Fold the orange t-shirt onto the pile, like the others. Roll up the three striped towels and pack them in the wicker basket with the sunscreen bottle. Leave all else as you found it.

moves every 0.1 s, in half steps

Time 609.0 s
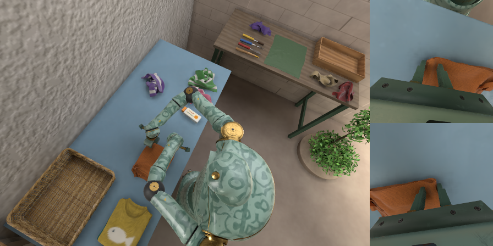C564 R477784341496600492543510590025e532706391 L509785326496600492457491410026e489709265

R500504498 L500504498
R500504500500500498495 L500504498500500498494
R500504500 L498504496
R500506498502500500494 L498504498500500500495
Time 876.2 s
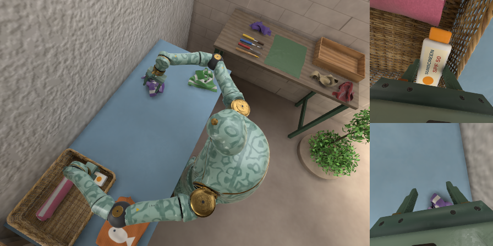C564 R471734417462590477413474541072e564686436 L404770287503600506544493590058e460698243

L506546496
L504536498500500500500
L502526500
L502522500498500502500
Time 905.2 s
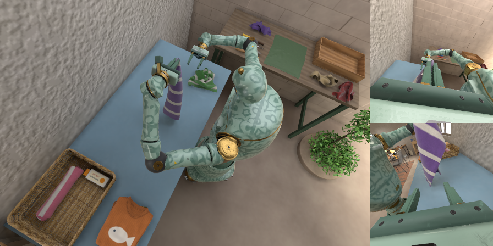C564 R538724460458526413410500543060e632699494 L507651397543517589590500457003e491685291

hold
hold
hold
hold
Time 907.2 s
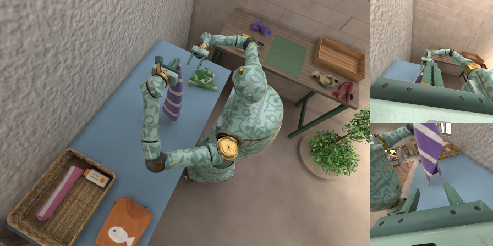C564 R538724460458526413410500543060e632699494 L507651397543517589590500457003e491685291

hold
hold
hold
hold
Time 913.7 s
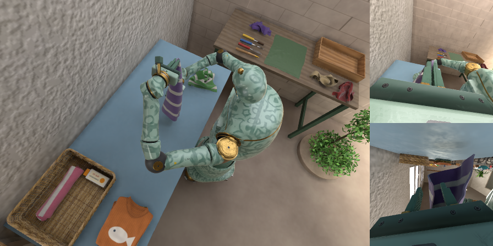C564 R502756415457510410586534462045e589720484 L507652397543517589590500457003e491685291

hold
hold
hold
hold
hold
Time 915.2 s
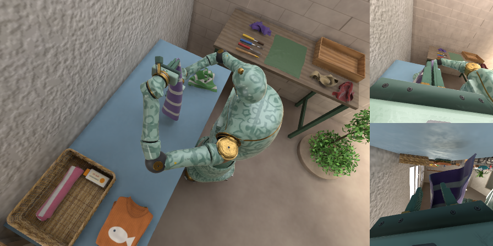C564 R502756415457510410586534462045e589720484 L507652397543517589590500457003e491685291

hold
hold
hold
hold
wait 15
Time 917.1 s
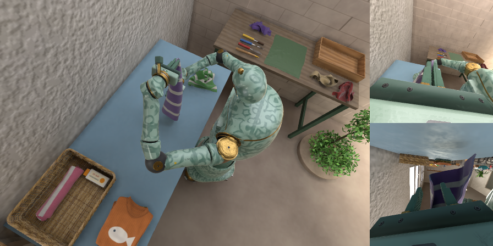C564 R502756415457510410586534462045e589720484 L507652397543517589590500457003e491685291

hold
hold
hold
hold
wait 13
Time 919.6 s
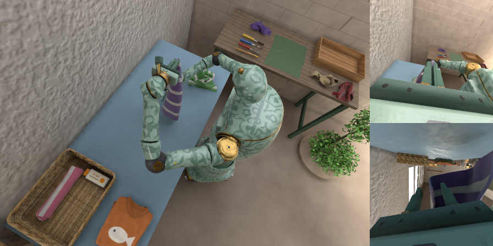C564 R496756404457510410586534462045e582722479 L507652397543517589590500457003e491685291

hold
R502498500500500500477 L502498500
hold
hold
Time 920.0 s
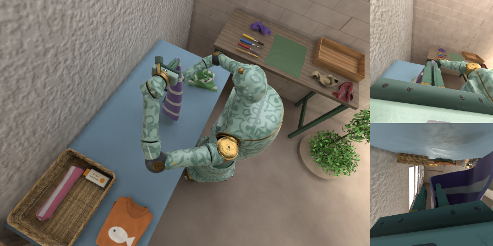C564 R496755404457510410586534462022e582722479 L507651397543517589590500457003e491685291

hold
R502500500500500500478
hold
hold
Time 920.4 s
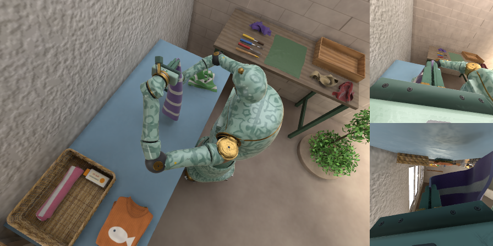C564 R496756404457510410586534462003e582722479 L507651397543517589590500457003e491685291

hold
R500498498
hold
hold
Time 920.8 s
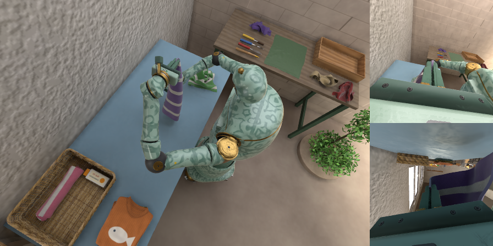C564 R496756404457510410586534462003e582722479 L507651397543517589590500457003e491685291

hold
hold
hold
hold
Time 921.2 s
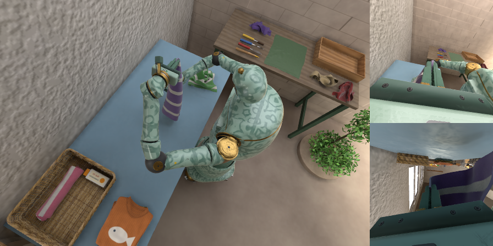C564 R496756404457510410586534462003e582722479 L507651397543517589590500457003e491685291

hold
hold
hold
hold
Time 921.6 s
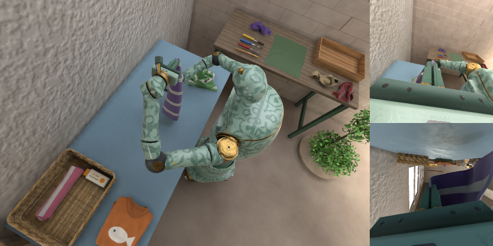C564 R496756404457510410586534462003e582722479 L507651397543517589590500457003e491685291

hold
hold
hold
hold
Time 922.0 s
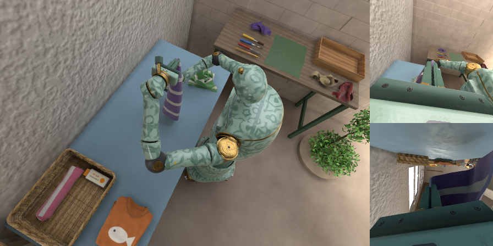C564 R496756404457510410586534462003e582722479 L507651397543517589590500457003e491685291

B496503500
B487510500
B477517501
B470523501
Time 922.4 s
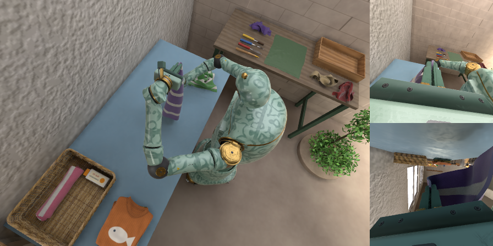C564 R500756396457510410586534463003e585722473 L511652389543517589590499457003e494685285

B465527501
B464528501
B467526501
B473521501
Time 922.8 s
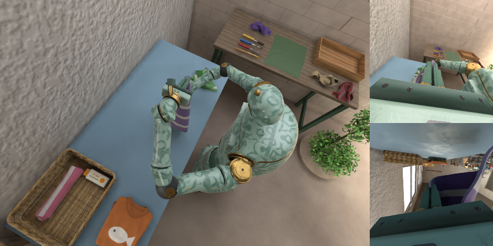C564 R508755378457510410586534463003e593722456 L520651371542517589590500457003e503685267

B481514501
B491507500
hold
hold
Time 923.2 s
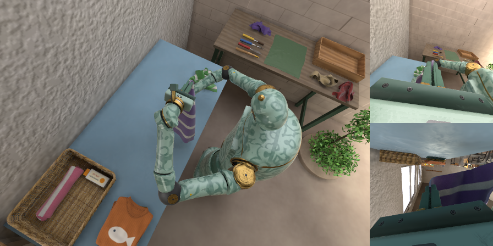C564 R510756374457510410586534463003e596722450 L522651368542517589590500457003e505685262

hold
hold
hold
hold
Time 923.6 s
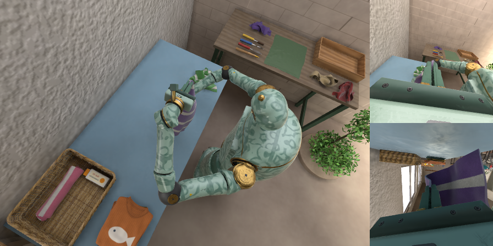C564 R510755374457510410586534463003e596722450 L522651368542517589590500457003e505685262

hold
hold
hold
hold
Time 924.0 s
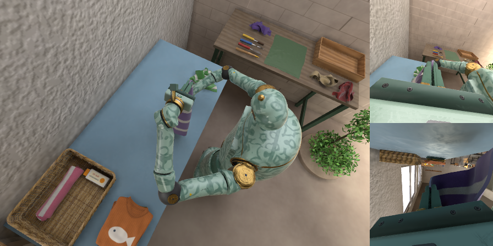C564 R510756374457510410586534463003e595722450 L522651368542517589590500457003e505685262

hold
hold
hold
hold
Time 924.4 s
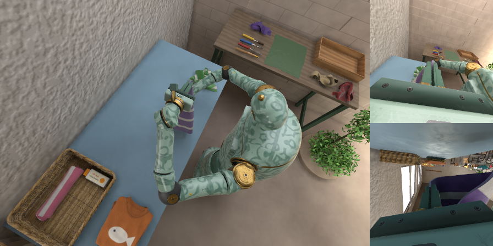C564 R510756374457510410586534463003e595722450 L522651368542517589590500457003e505685262

R480482500506502506500 L502506490502500504500
R460466500512504512500 L504514482502502506500
R454460498516504514500 L504516478502502508500
R456462500516506514500 L504516480502502508500
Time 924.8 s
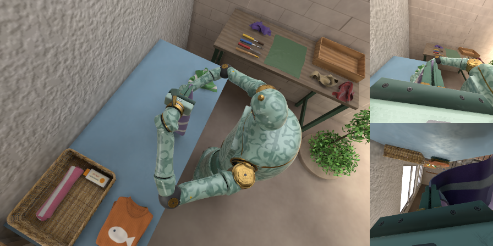C564 R502749374454514412582544464003e591718449 L522655364542518589590505457003e506687259

R456460500516506514500 L504514480502502508500
R454460500516506514500 L504516480502504508500
R454460500514506514500 L504516480502504508500
R454460500514506514500 L504514480504502508500
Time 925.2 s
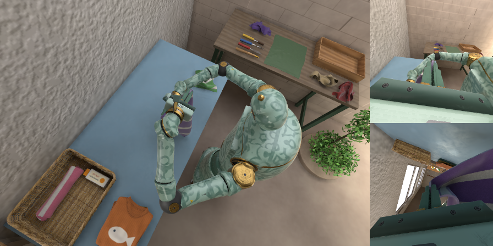C564 R492740374449519416576556467003e586711447 L523658360543519588588511455003e507689254

R454460500516504514500 L504514480504502508500
R454460500516504514500 L504516480502502508500
R456460500514506514500 L504516480502502508500
R456460502514506514500 L506516480502502508500
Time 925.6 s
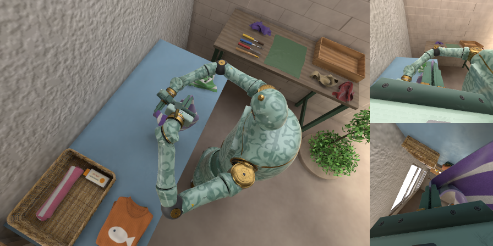C564 R481731374444523421568567471003e580704443 L523662356542520588587518454003e509692250

R454460502516506514500 L504514480502502508500
R454460500516506514500 L504516480502504508500
R454460500516506514500 L504516480504504508500
R456462500516506514500 L504518478504502510500
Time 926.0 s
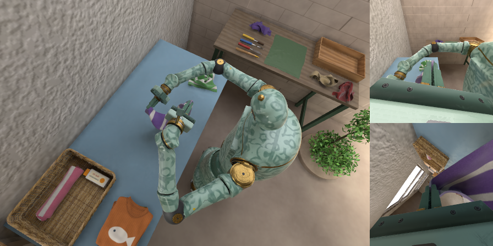C564 R471723374438526426560577478003e574697438 L524666351543520588585524453003e511695245

R462470496516504512500 L508528472504502510500
R468480490516504510500 L512540468504504510500
R472484488518506508500 L512546466504504510500
R472484490518506508500 L514546464502502510500
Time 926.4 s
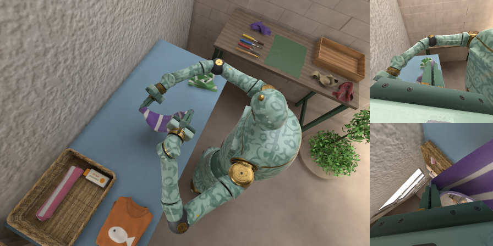C564 R463718372434531432553583486003e569692432 L526675344543521588582532453003e516699237

R470484490518504508500 L516546464502502512500
R472486488518504508500 L514546466502504512500
R472484488518504508500 L512546466504504510500
R472486490520504508500 L512546466504504510500
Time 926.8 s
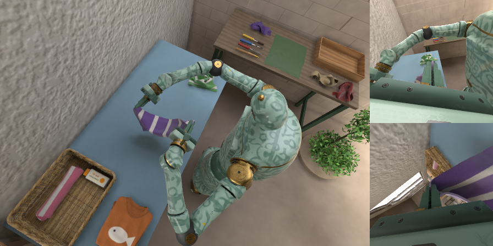C564 R457715370430536438548588496003e565687425 L529686337542523588578539452003e524702226

R470484490520506508500 L514546464502504512500
R470482490518506508500 L514546464502504512500
R472484490518504508500 L514548466504504510500
R472486490518504508500 L514548466504502510500
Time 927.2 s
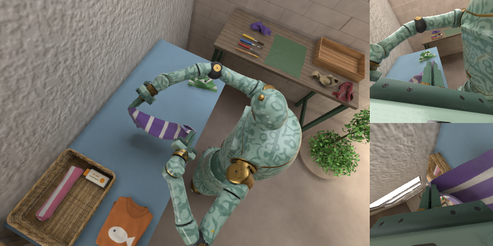C564 R451713368426539445543590506003e561682416 L531695330543524587574546451003e534699217

R470484488518504508500 L512546464502502512500
R470484488518506508500 L512546464502504512500
R470484490518506508500 L514548466502504512500
R472484492518504508500 L512544468502502510500
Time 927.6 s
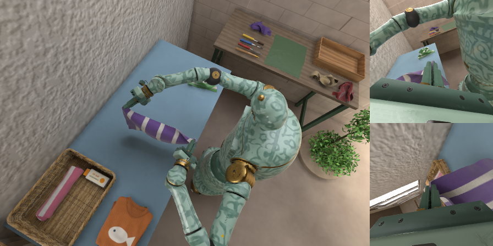C564 R443709365422542454538591519003e558681405 L534707321542526587569554451003e544690210

R484488494 L508526480502502506500
hold
L502500500
hold
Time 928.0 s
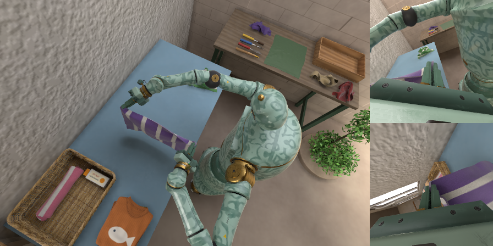C564 R442708365421542456537591521003e557682400 L535709320542526587567555451003e546687209

hold
hold
hold
hold
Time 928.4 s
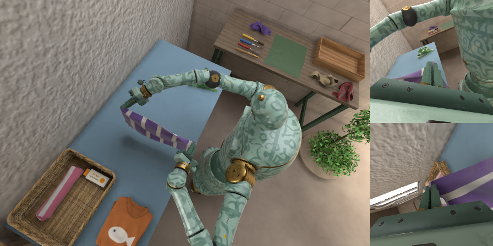C564 R442708364421542455537591520003e557682400 L535709319542526587567555451003e546687209

hold
R502498500502500502500
hold
hold
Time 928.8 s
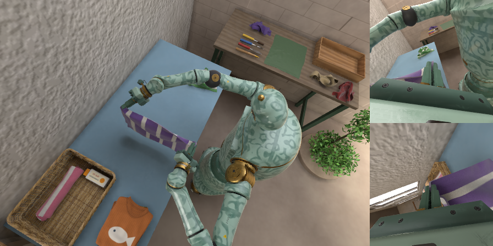C564 R442708364421542456537591521003e557682401 L535709319542526587567555451003e546687209

hold
hold
hold
hold
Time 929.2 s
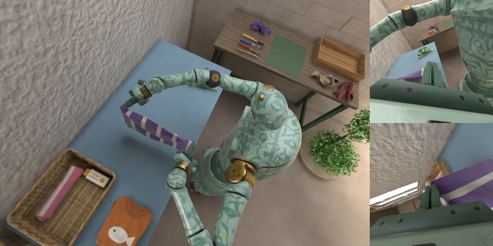C564 R442708365421542456537591521003e557682401 L535709319542526587567555451003e546687209

hold
hold
hold
hold
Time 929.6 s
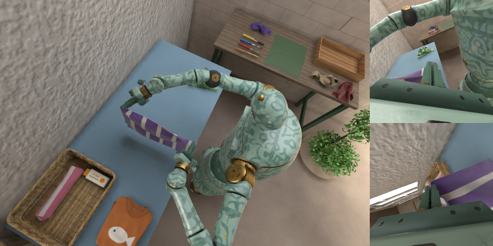C564 R442708365421542456537591521003e557682401 L535709319542526587567555451003e546687209

hold
hold
hold
hold
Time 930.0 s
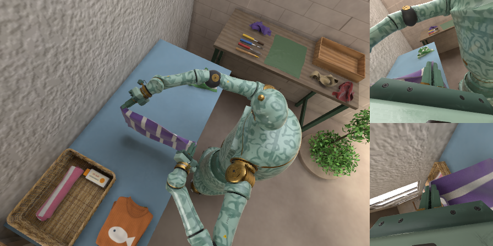C564 R442708364421542456537591521003e557682401 L535709319542526587567555451003e546687209

hold
hold
hold
hold
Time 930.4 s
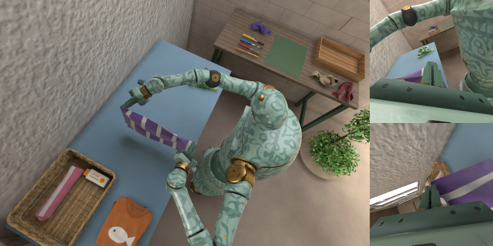C564 R442708364421542456537591521003e557682401 L535709319542526587567555451003e546687209

hold
hold
hold
hold
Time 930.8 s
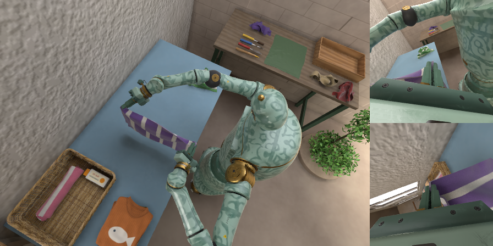C564 R442708364421542456537591521003e557682401 L535709319542526587567555451003e546687209

hold
hold
hold
hold
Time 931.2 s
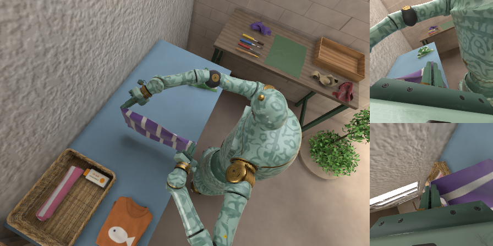C564 R442708364421542456537591521003e557682401 L535709319542526587567555451003e546687209

hold
hold
hold
hold
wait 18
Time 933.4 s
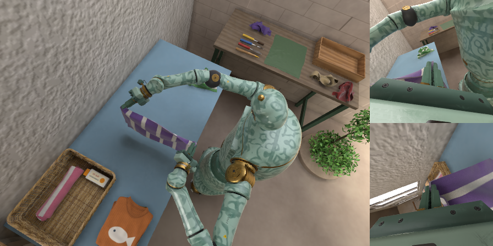C564 R442708364421542456537591521003e557682401 L535709319542526587567555451003e546687209

R502514502500500498500 L502514502500500504500
R502528504 L502528504500502506500
R502534504 L500532506502502508500
R504532506502500498500 L502532508500502508500
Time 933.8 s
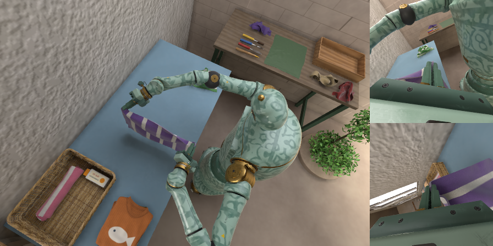C564 R442714365421543456537590521003e557684402 L535714320542527587565558451003e545689209

R510528514 L508528514500502508500
R514524524 L514524524498502506500
R516522530 L516522528498502506500
R516522530502500498500 L514522528498500508500
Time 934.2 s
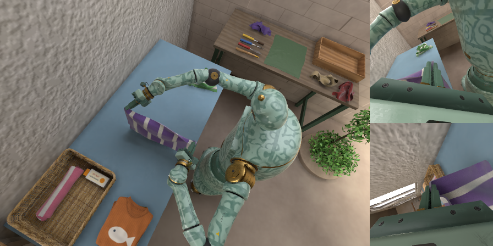C564 R444719370421544456538590522003e558685408 L537720325542529586561561449003e541695212

R516522528 L514522528498500506500
R516522528 L516522528498502506500
R516524528 L516522528496502506500e478530518
R514524528 L516524528496502508500e478524518
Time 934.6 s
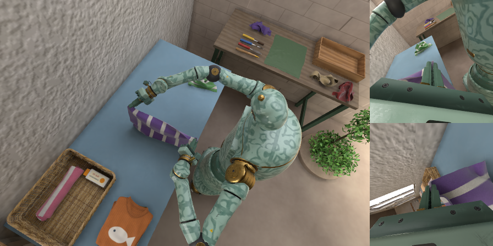C564 R447725376422545457539589522003e560686415 L540725331541533585558562448003e536702215

R516528528500500498500 L516528528496502508500
R516534530502500496500 L516534530494500508500
R516538530 L516538530494500508500
R516538530502500498500 L516538530494502508500
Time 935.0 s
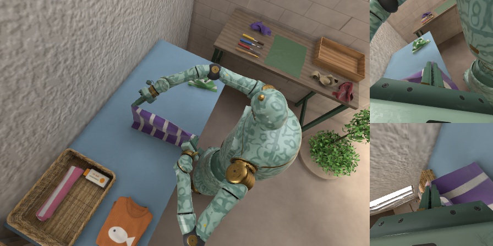C564 R451732383423547457541588523003e562689421 L543733338540538583554563445003e531709221

R518538530 L516540530492502506500
R518538530502500498500 L516538530492502508500
R516538532502500496500 L516538530492502508500
R516538530 L516538530492500508500
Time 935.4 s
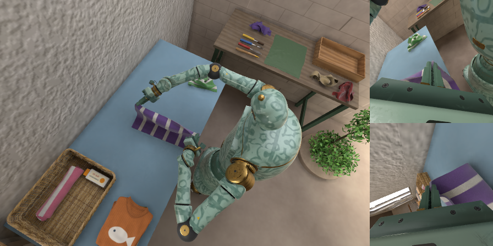C564 R454741390424549458542587524003e565694426 L547742345539545580550563441003e526717229

R516538530502500498500 L516538530492500508500
R518540530502498498500 L516538530492502508500
R518540534502498496500 L518540532490506512500
R518542534 L518540534486508518500
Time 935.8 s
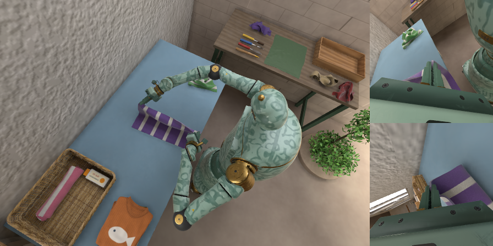C564 R458750397425551458544586525003e568700429 L550751352538552577545562436003e521723239

R518544536502498496500 L518540534484508520500
R518544536 L520540536482508520500
R518544536502498498500 L520540536482508518500
R518544536502498496500 L518538534484508518500
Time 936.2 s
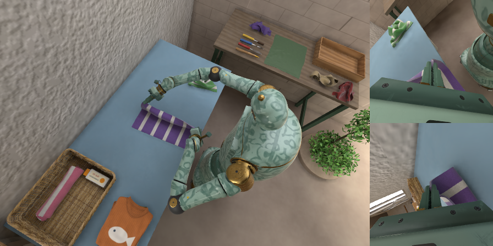C564 R461760405426553457545585527003e570707432 L554760360534566567532559425003e516728255

R518544534502498496500 L518538534484508520500
R520544536504498496500 L520540534484510520500
R520544536 L518538536484510518500
R518542534502498498500 L518536534482508518500
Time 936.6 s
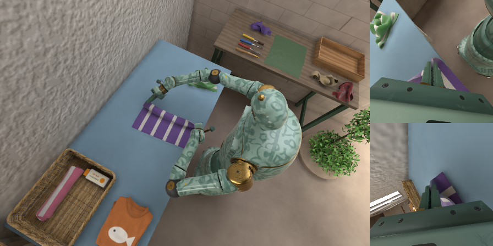C564 R465769412428555457547583529003e572714432 L557768367529577557520554418003e513730273

R512530526 L514528524482512520500
R508516516502500498500 L510518514480516518500
R508510512 L508512510478516518500
R508510512 L508510512478518518500
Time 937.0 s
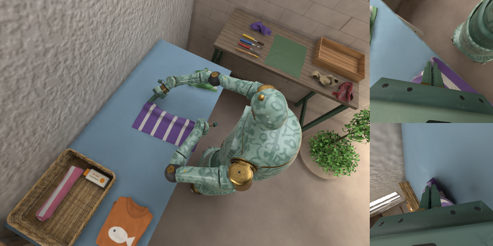C564 R468776418429556457548583530003e573717431 L560774373521589540502541409003e511725289

R508510512500498498500 L508512514478518518500
R506510512 L508512512478518518500
R506510512 L508512512478518518500
R506510512502500500500 L508510512478516518500
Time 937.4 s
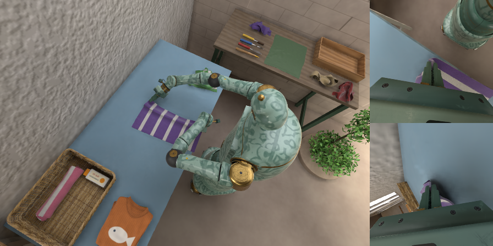C564 R469778420430557457548582530003e573719430 L562777376513597522485524404003e512718306

R506510512 L508510512480516516500
R506510510 L506510510480516516500
L504504506488510510500
R502500502 L502500502496504504500
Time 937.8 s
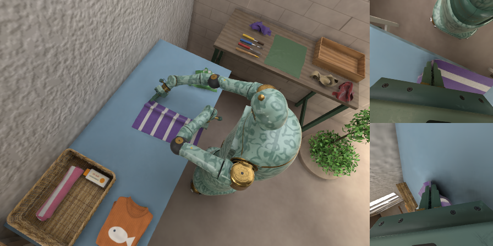C564 R470780423430557457548582530003e573721429 L563779378504600508473509404003e517712318

R502498500500498498500
hold
hold
L502498500
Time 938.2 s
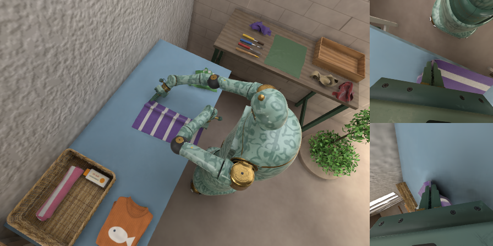C564 R470780423431558456549582531003e572720428 L563779378504600508473509404003e517712318

R500498498
R498498496
hold
hold
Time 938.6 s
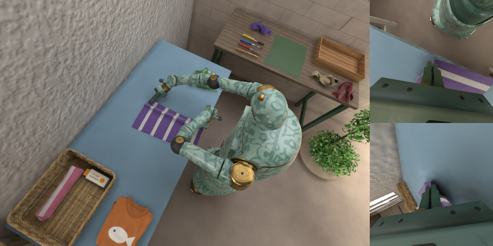C564 R470780422431558456549582531003e572720428 L563779378504600508473509404003e517712319

R500498500
hold
hold
R504496508 L508498510
